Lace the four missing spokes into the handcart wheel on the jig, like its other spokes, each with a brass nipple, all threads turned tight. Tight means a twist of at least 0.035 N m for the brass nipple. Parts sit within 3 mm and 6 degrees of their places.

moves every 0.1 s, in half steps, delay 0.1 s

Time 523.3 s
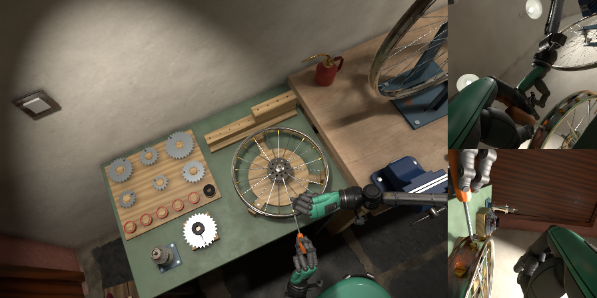C565 R524756317424542550436469429000t521544580i518548624m506544575r490540566l477539560e656721296 L530779289482478596453588511011t515468624i524442625m506442625r490457556l478458550e521757181

hold
L499500502499500502500e492496501
L500500500497500503500
L498498499499498504500
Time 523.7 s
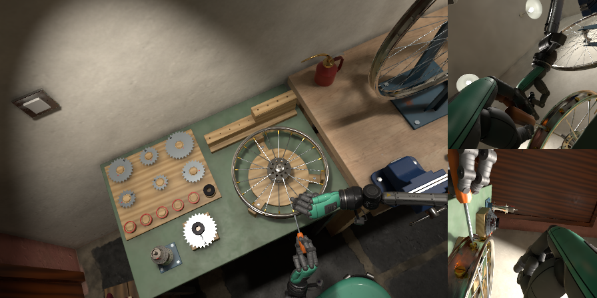C565 R524756317424542550436469429000t521544580i518548624m506544575r490540566l477539560e656721296 L530779289482478596453587511011t515468624i524442625m506442625r490457556l478458550e521757182

hold
L500498500
L500500503
L499500502497498513500
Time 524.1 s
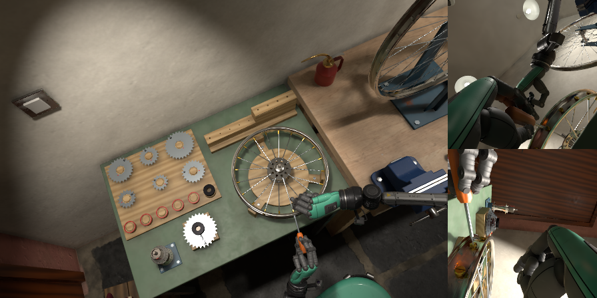C565 R524756317424542550436469429000t521544580i518548624m506544575r490540566l477539560e656721296 L530778289481478596451587510011t515468624i524442625m506442625r490457556l478458550e520757181

L499498502495496525500
L499498502496496520500
hold
hold
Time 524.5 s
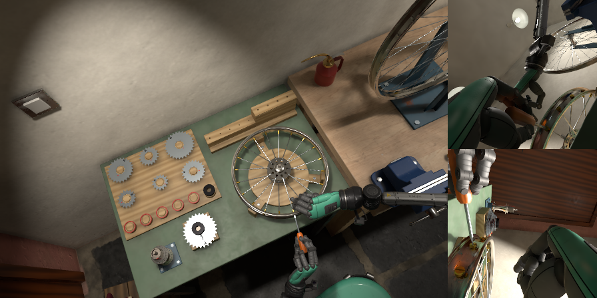C565 R524756317424542550436469429000t521544580i518548624m506544575r490540566l477539560e656721296 L530778289482478596441581507011t515468624i524442625m506442625r490457556l478458550e518756179

hold
L502498501496496520500
L502498501489488543500
L502498501484482565500
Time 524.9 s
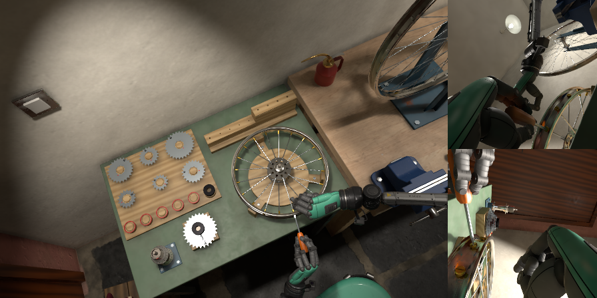C565 R524756317424542550436469429000t521544580i518548624m506544575r490540566l477539560e656721296 L530778289482479596432573503011t515468624i524442625m506442625r490457556l478458550e516756178

L503496503479478582500
L502496501477478591500
L502498501476480593500
L500500500476482593500
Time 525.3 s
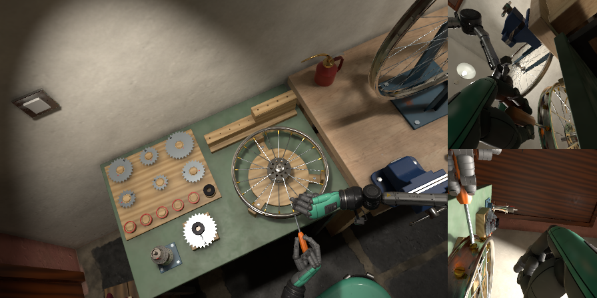C565 R524755317424542550436469429000t521544580i518548624m506544575r490540566l477539560e656721296 L531778289479481596405528485011t515468624i524442625m506442625r490457556l478458550e508752166

L500500500477482591500
L500500500477482591500
L500500500476480593500
L500500500476480593500e492496509
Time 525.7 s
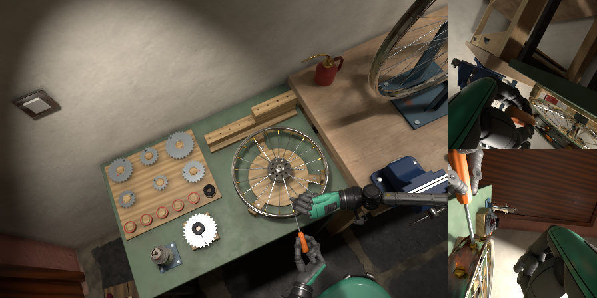C565 R524756317424542550436469429000t521544580i518548624m506544575r490540566l477539560e656721296 L531778289478482596418450472011t515468624i524442625m506442625r490457556l478458550e504747159

L500500500477480591500
L500500500476480590500
L498500499476480590500e521522540
L497500500477480591500
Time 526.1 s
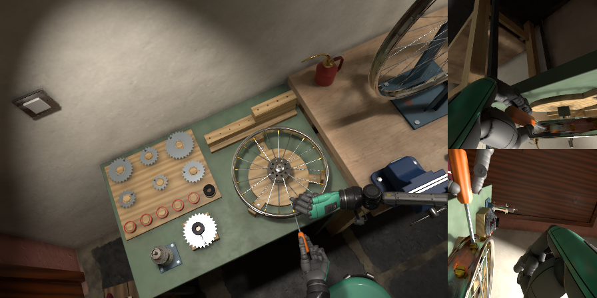C565 R524756317424542550436469429000t521544580i518548624m506544575r490540566l477539560e656721296 L531778289477482596474406476011t515468624i524442625m506442625r490457556l478458550e504748163

L500502500477480591500
L502502501477480591500
L502502501477480588500
L502500501481482571500
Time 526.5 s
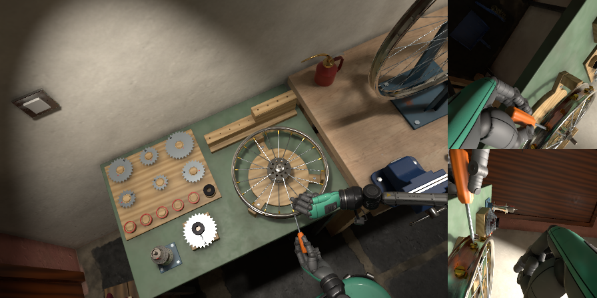C565 R524756317424542550436469429000t521544580i518548624m506544575r490540566l477539560e656721296 L531778289476482595543410494011t515468624i524442625m506442625r490457556l478458550e511754173

L500502500488486551500
L501502496495494522500
L502502491498500499500
L502504489502502489500
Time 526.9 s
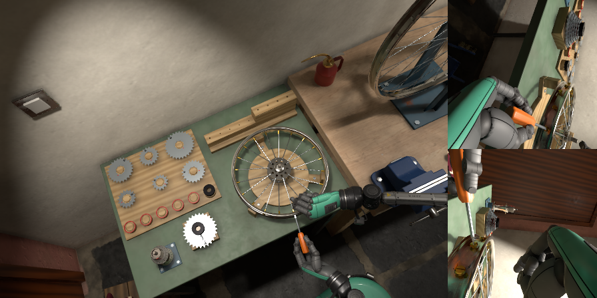C565 R524756317424542550436469429000t521544580i518548624m506544575r490540566l477539560e656721296 L531778289475482595568426504011t515468624i524442625m506442625r490457556l478458550e516756179

L502504491503502487500
L502504494506504481500
L500500497509506465500
L498500499515512439500
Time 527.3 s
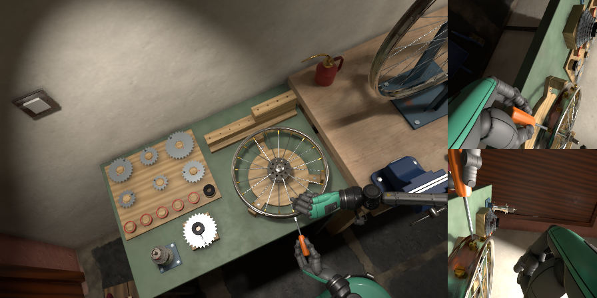C565 R524756317424542550436469429000t521544580i518548624m506544575r490540566l477539560e656721296 L531779287475482595557418500011t515468624i524442625m506442625r490457556l478458550e515756176

L498500499522518416500
L501500498524522405500
L500498500524522402500
L500498500524522402500
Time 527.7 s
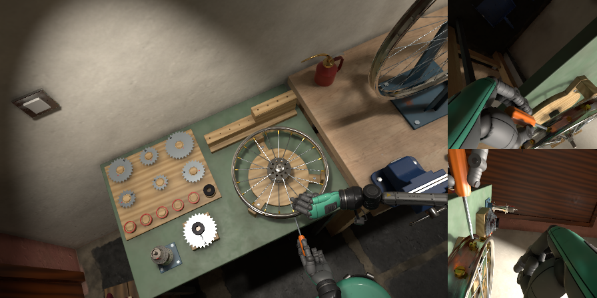C565 R524756317424542550436469429000t521544580i518548624m506544575r490540566l477539560e656721296 L531779287475482595497402481011t515468624i524442625m506442625r490457556l478458550e508751167

L500500500525522400500
L500500500525522400500
L498500499524522402500
L498500499524520402500
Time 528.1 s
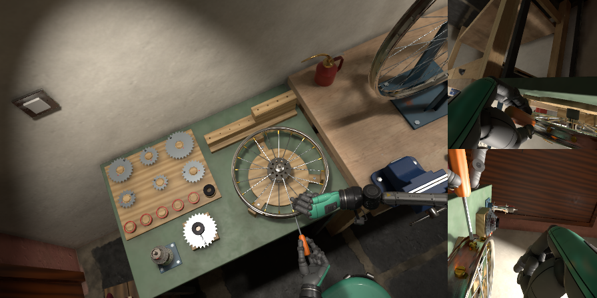C565 R524756317424542550436469429000t521544580i518548624m506544575r490540566l477539560e656721296 L532779287477483596429435472011t515468624i524442625m506442625r490457556l478458550e503747158

L497500500525520403500
L497500500525520403500e519520527
L499498502525520403500
L499500502525522403500
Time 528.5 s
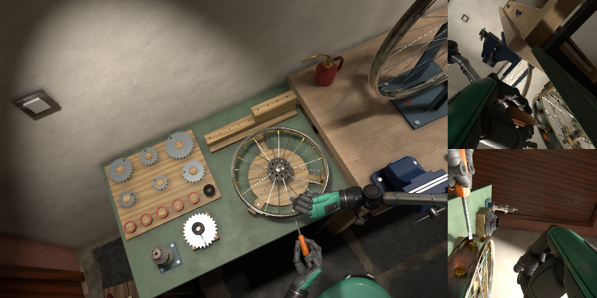C565 R524756317424542550436469429000t521544580i518548624m506544575r490540566l477539560e656721296 L531779287478483596403496477011t515468624i524442625m506442625r490457556l478458550e507750159

L498500499527524404500
L498500499527524404500
L499500502523522409500
L500498503517516438500
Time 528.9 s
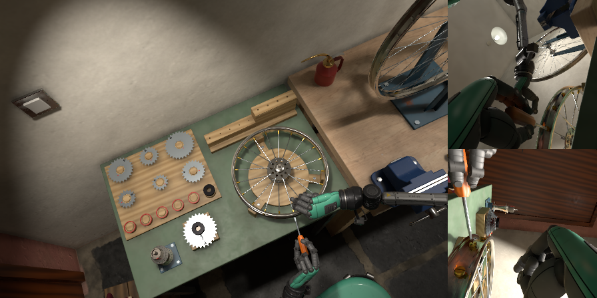C565 R524756317424542550436469429000t521544580i518548624m506544575r490540566l477539560e656721297 L530779287481479596430572502011t515468624i524442625m506442625r490457556l478458550e515756172

L502498501509506468500
L502498501503502487500
hold
hold
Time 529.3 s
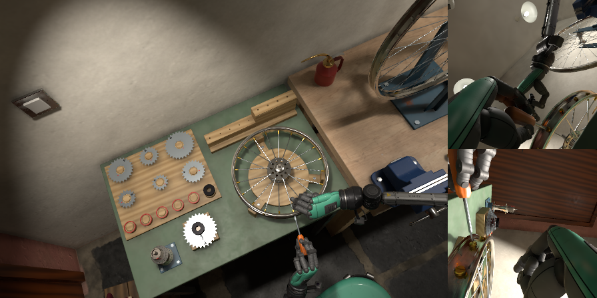C565 R524756317424542550436469429000t521544580i518548624m506544575r490540566l477539560e656721297 L530779287482478596449585510011t515468624i524442625m506442625r490457556l478458550e521758179

Lt503479493i497512496m500509496
hold
hold
L500500500502500494500
L499500502503502490500
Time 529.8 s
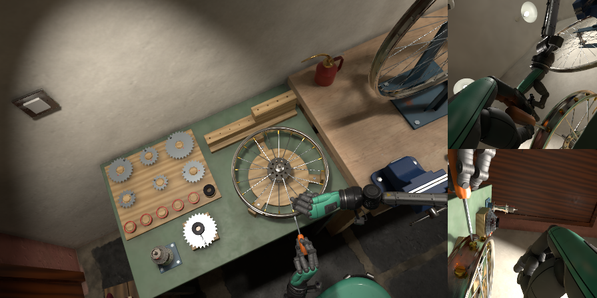C565 R524756317424542550436469429000t521544580i518548624m506544575r490540566l477539560e656721296 L531779287482478596449585510011t515468624i524442625m507442625r490457556l478458550e521758179

L499498504504502493500
hold
L500500503
hold
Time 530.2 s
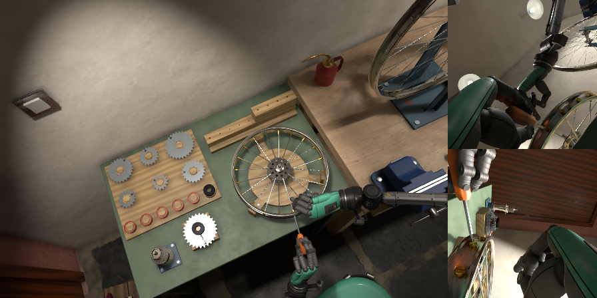C565 R524756317424542550436469429000t521544580i518548624m506544575r490540566l477539560e656721296 L530779288482477596453588512011t515468624i524442625m507442625r490457556l478458550e523758181

L499498502499500502500
L500498500499498504500
L500498500499498504500
L500498500499500504500
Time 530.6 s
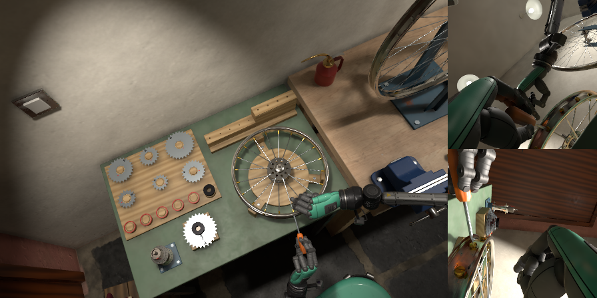C565 R524756317424542550436469429000t521544580i518548624m506544575r490540566l477539560e656721296 L530779288481477596452587512011t515468624i524442625m507442625r490457556l478458550e522758181

L500498500500500500500
L499500502500500500500
L500500503497498513500
L500498503495494525500
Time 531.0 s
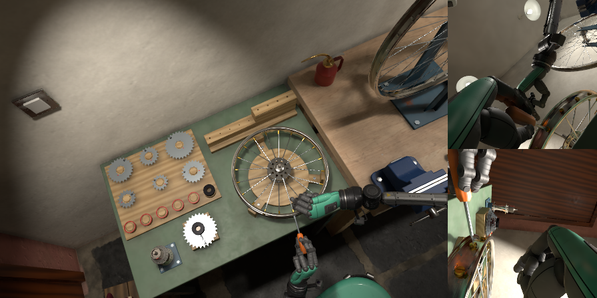C565 R524756317424542550436469429000t521544580i518548624m506544575r490540566l477539560e656721296 L530779288481477596451587511011t515468624i524442625m507442625r490457556l478458550e522758181

L500498500497496519500
hold
L500500500499500502500
hold
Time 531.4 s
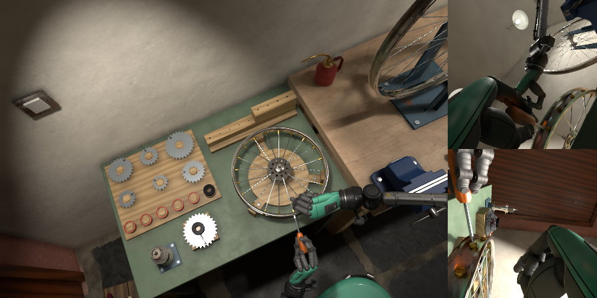C565 R524756317424542550436469429000t521544580i518548624m506544575r490540566l477539560e656721296 L530779289482477596441580508011t515468624i524442625m507442625r490457556l478458550e520757179

hold
hold
L501498498496494520500
L501498498491488545500e466486468
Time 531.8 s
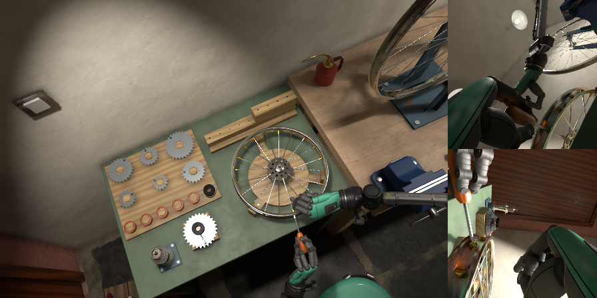C565 R524756317424542550436469429000t521544580i518548624m506544575r490540566l477539560e656721296 L530779289482478596440580507011t515468624i524442625m507442625r490457556l478458550e520757179

L504498498482482567500
L506498500479480582500
L504498498478478590500
L501498498477480591500
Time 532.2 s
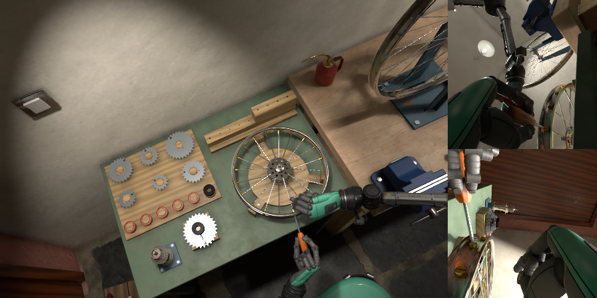C565 R524756317424542550436469429000t521544580i518548624m506544575r490540566l477539560e656721296 L531778289480479596411545491011t516468624i524441625m507442625r490457556l478458550e512754169

L501498498476482593500
L501500498476482593500
L501500498477482591500
L501500498477482591500
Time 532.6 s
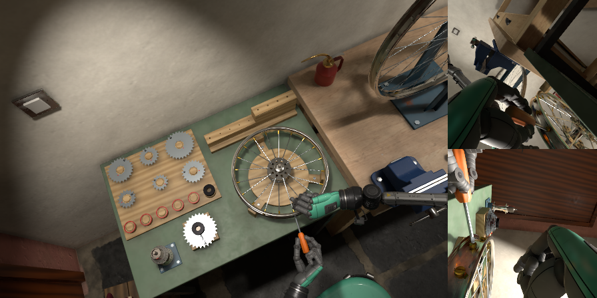C565 R524756317424542550436469429000t521544580i518548624m506544575r490540566l477539560e656721296 L531778289479482596406475475011t516468624i524441625m507442625r490457556l478458550e505748159

L498500499477480591500
L498500499477480591500e488496526
L498500499476480593500
L500502500476480593500
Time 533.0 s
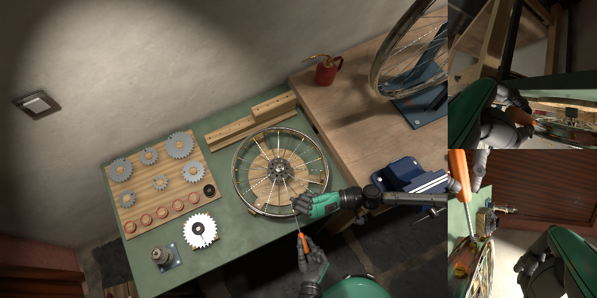C565 R524756317424542550436469429000t521544580i518548624m506544575r490540566l477539560e656721296 L531778289478482596449418473011t516468624i524441625m507442625r490457556l478458550e501746161

L500502500477480591500
L500502500476480590500
L500502500476480590500
L500502500477480588500
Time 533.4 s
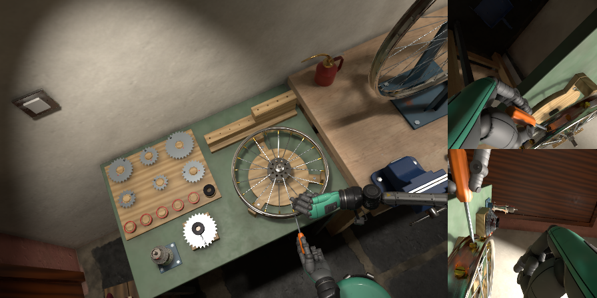C565 R524756317424542550436469429000t521544580i518548624m506544575r490540566l477539560e656721296 L531778289477483596518402487011t516468624i524441625m507442625r490457556l478458550e506750171

L501502498483482572500
L501502498488486551500
L501502496495494522500
L501502493500500497500
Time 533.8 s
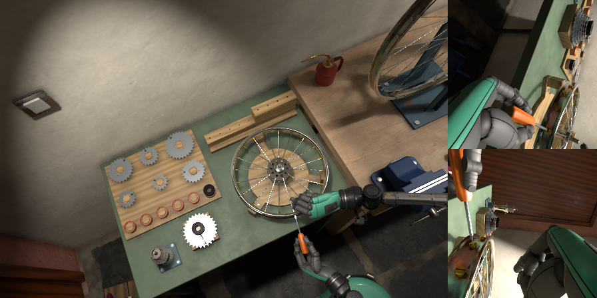C565 R524756317424542550436469429000t521544580i518548624m506544575r490540566l477539560e656721296 L531778289475482595566425504011t516468624i524441625m507442625r490457556l478458550e513754181

L503504490502502489500
L502504491503502487500
L501502496506504481500
L500500497507506467500
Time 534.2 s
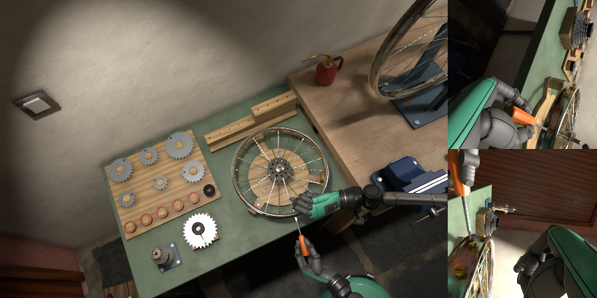C565 R524756317424542550436469429000t521544580i518548624m506544575r490540566l477539560e656721296 L531779287475483595563422503011t516468624i524441625m507442625r490457556l478458550e513754179

L500500497515512439500
L500500500521518415500
L500498500524520405500
L500498500525522400500
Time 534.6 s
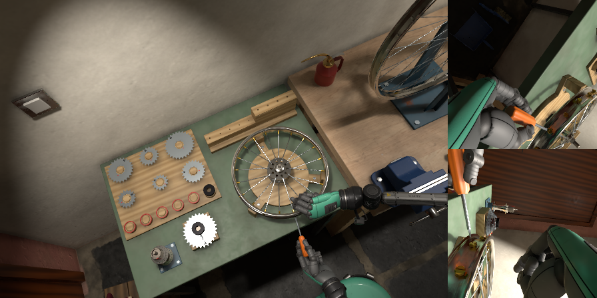C565 R524756317424542550436469429000t521544580i518548624m506544575r490540566l477539560e656721296 L531779287475483595525404490011t516468624i524441625m507442625r490457556l478458550e507751172

L500500500525522400500
L500498500524522402500t501479493i498512496
L500498500524522402500
L498500499525522400500
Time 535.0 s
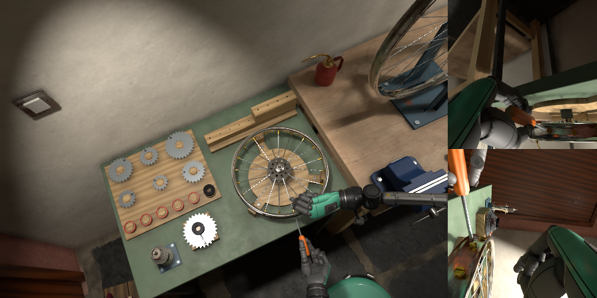C565 R524756317424542550436469429000t521544580i518548624m506544575r490540566l477539560e656721296 L532779287477483596452416474011t516468624i524441626m507442625r490457556l478458550e500745161

L498500499525522403500
L498500499525520403500e534524506
L497500500525520400500
L497500500527520402500
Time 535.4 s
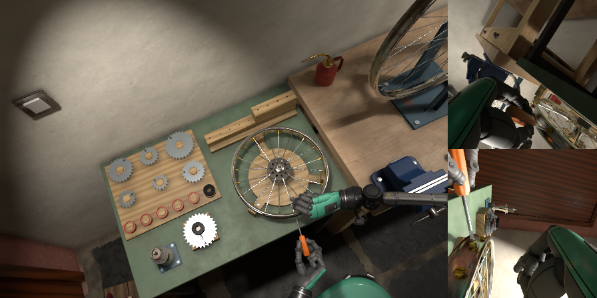C565 R524755317424542550436469429000t521544580i518548624m506544575r490540566l477539560e656721296 L532779287479482596406477476011t515468624i524442626m507442625r490457556l478458550e507749157

L497500500525522403500
L497500500524522405500
L497500500524524405500
L500500500524522410500t503479492i497511495m499509496
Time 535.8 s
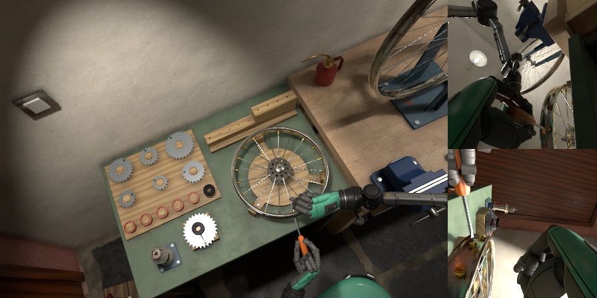C565 R524756317424542550436469429000t521544580i518548624m506544575r490540566l477539560e656721296 L531779287481480596414550493011t515468624i524442626m507442625r490457556l478458550e514755167

L500498503518514436500
L500498503509508468500
L500498503503502487500
hold
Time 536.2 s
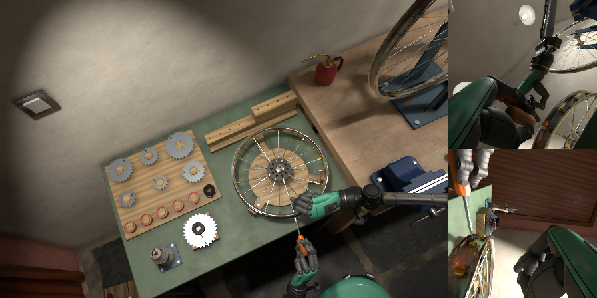C565 R524756317424542550436469429000t521544580i518548624m506544575r490540566l477539560e656721296 L531779287482477596446584510011t515468624i524441625m507442625r490457556l478458550e523758178

hold
L501500498
hold
hold
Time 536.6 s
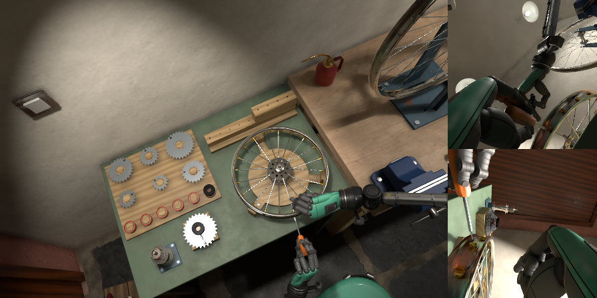C565 R524756317424542550436469429000t521544580i518548624m506544575r490540566l477539560e656721296 L531779287481477595449585510011t515468624i524441625m507442625r490457556l478458550e523758179

L500498506500502497500
L502498510502504494500
L501498508502504494500
hold
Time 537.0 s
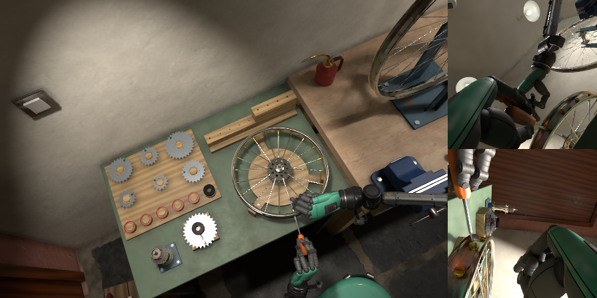C565 R524756317424542550436469429000t521544580i518548624m506544575r490540566l477539560e656721296 L531779288482477596451586512011t515468624i524441625m507442625r490457556l478458550e524758180

hold
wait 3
L500500497
hold
L500498500502498501500
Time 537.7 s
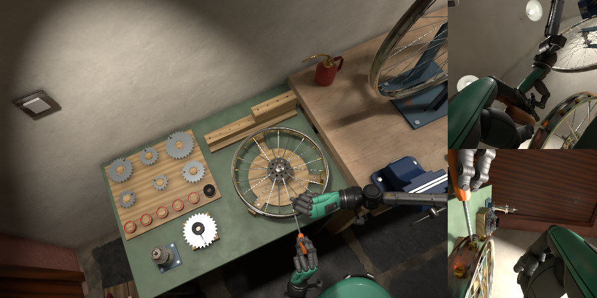C565 R524756317424542550436469429000t521544580i518548624m506544575r490540566l477539560e656721296 L531779288482477596452587512011t515468624i524441625m507442625r490457556l478458550e524758181

L500498500
L500500500500500500500
L500500500
hold
hold
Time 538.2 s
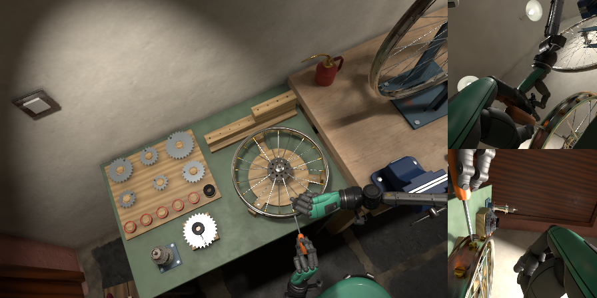C565 R524756317424542550436469429000t521544580i518548624m506544575r490540566l477539560e656721296 L531779288482476596452587512011t515468624i524441625m507442625r490457556l478458550e524758181

hold
L500500500500500503500
L499500502499500504500
L499500502499500502500
hold
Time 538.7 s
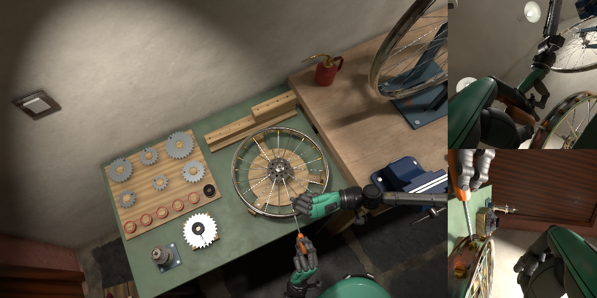C565 R524756317424542550436469429000t521544580i518548624m506544575r490540566l477539560e656721296 L531779288482476596450586512011t515468624i524441625m507442625r490457556l478458550e524758181

hold
L500498500
L500498500500500503500
L498498499499500504500
L500498500
L499500502500500500500
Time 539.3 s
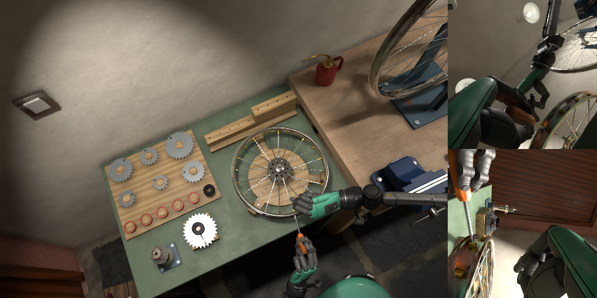C565 R524756317424542550436469429000t521544580i518548624m506544575r490540566l477539560e656721296 L530779288483477596449585512011t515468624i524441625m507442625r490457556l478458550e523758181

L500500503500498503500
L500498503498498509500
L500498500497496516500
L498500499497496519500
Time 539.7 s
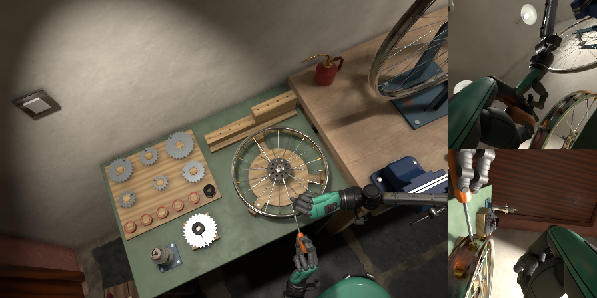C565 R524756317424542550436469429000t521544580i518548624m506544575r490540566l477539560e656721296 L530779289483477596447584511011t515468624i524441625m507442625r490457556l478458550e523758180

L500500500497498513500
hold
hold
hold
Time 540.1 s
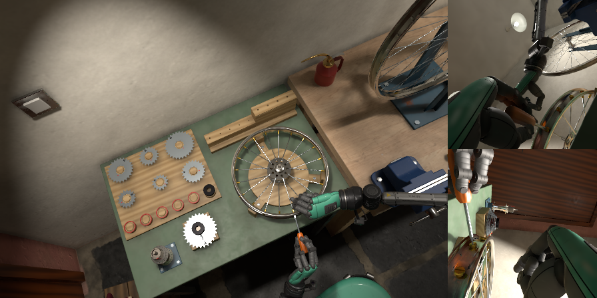C565 R524756317424542550436469429000t521544580i518548624m506544575r490540566l477539560e656721296 L530779289483477596439579508011t515468624i524441625m507442625r490457556l478458550e521757179

hold
L500498500495494522500
L502496501488488548500
L503496500483482572500
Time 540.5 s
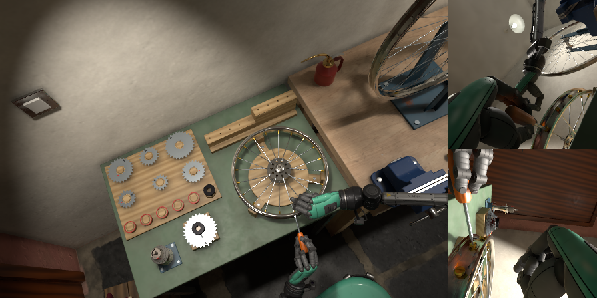C565 R524756317424542550436469429000t521544580i518548624m506544575r490540566l477539560e656721296 L530779289483478596434575506011t515468624i524441625m507442625r490457556l478458550e520757177

L503498500478476590500e448474434
L503498500475476600500
L503498500474478601500
L501498498474480601500
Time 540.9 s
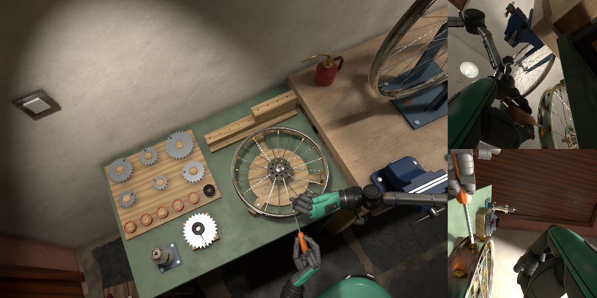C565 R524756317424542550436469429000t521544580i518548624m506544575r490540566l477539560e656721296 L531778289480480596406530487011t516468624i524441625m507442625r490457556l478458550e510752164

L500498497475480600500t503480493m499510495
L500500497473480598500
L500500500473480598500
L498500499473478598500e464480545
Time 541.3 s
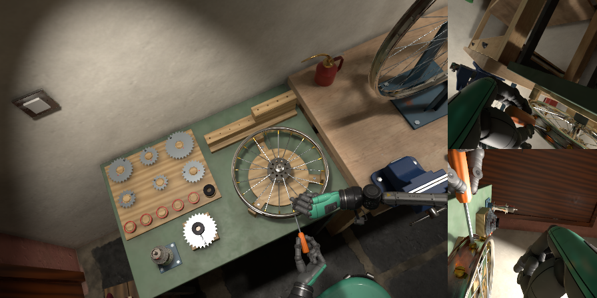C565 R524756317424542550436469429000t521544580i518548624m506544575r490540566l477539560e656721296 L531778289479483596415454474011t516468624i524441625m506442625r490457556l478458550e502746159

L497500497475478600500
L500500500473478598500
L500502500473478598500
L500502500472478600500
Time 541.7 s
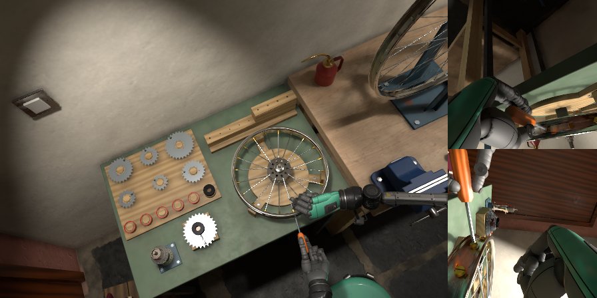C565 R524756317424542550436469429000t521544580i518548624m506544575r490540566l477539560e656721296 L531778289477484596475406478011t516468624i524441625m506442625r490457556l478458550e498745170

L502502501475478597500
L502502501480480578500
L502500501486486556500
L500500500491492529500
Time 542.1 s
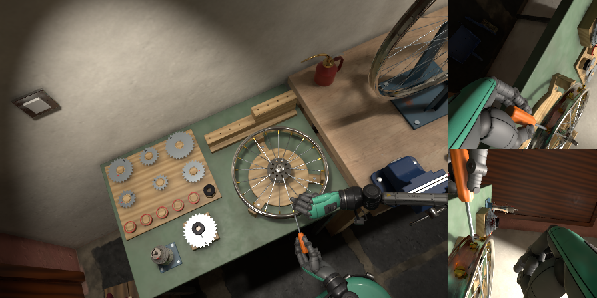C565 R524756317424542550436469429000t521544580i518548624m506544575r490540566l477539560e656721296 L531778289474483595547412497011t516468624i524441625m506442625r490457556l478458550e507751182

L500502500
L500502500500498500500t499479492m500508496
hold
L500500500
